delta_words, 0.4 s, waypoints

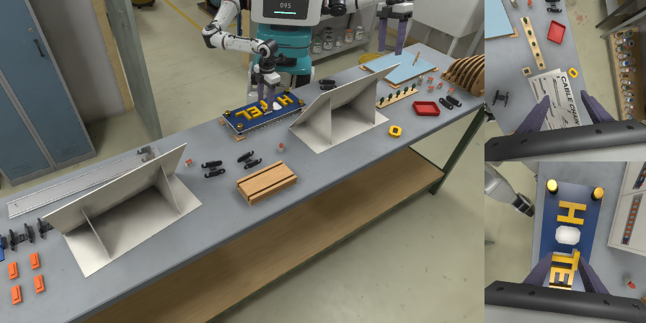R 96 870 1208, 0 100 0, 52 0 -85, 63. L 569 621 1212, 10 96 -26, 38 -28 -88, 78. Base. Camera 940, 0 71 70, 100 1 0

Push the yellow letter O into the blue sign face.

R right 0 close 12 L right 41 up 13 near 60 tipnear 10 ccw 35 tipleft 6 B500500500
